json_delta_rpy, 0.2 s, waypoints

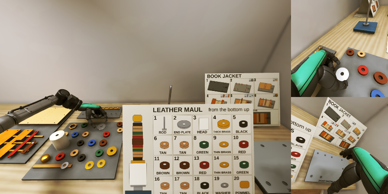R 379 -425 251, 0 0 -100, 97 -26 0, 96, tips 15 -12 123, 21 106 124, 4 106 125, -13 107 122, -28 104 102. L 609 294 40, -29 -37 -88, -80 60 1, 36, tips 15 -12 124, 15 -82 125, 7 -43 74, -10 -40 66, -21 -39 60. Base. Camera 158 6 464, 87 6 -49, 7 -100 -1

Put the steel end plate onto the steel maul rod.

{"right": {"position": {"x": 0.0, "y": -0.2, "z": -0.1}}, "left": {"position": {"x": -2.7, "y": -1.2, "z": -3.4}, "thumb": {"thumb_x": 0.0, "thumb_y": 0.2, "thumb_z": 0.0}, "index": {"index_x": 0.0, "index_y": -0.2, "index_z": 0.0}, "middle": {"middle_x": -0.1, "middle_y": -0.3, "middle_z": -0.3}, "ring": {"ring_x": -0.1, "ring_y": 0.0, "ring_z": 0.0}, "little": {"little_x": 0.3, "little_y": 0.1, "little_z": -0.1}}, "base": {"forward": 0.1, "left": -0.1, "turn_left": 0.0}}
